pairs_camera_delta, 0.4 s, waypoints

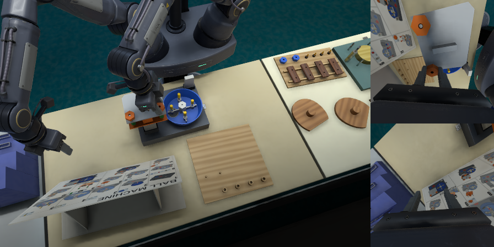R -390 78 721, 1 41 91, 98 19 -9, 60. L -86 -56 768, 26 40 88, 0 -91 41, 28. Base. Camera 913, 0 -41 -91

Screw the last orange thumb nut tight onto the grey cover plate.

R: position x=+0 y=+0 z=+0 | L: position x=+0 y=+2 z=+6 rotation rx=-0.1 ry=+9.9 rz=+21.0 grip=-3 | base forward=+0 left=+0 turn_left=+0.0
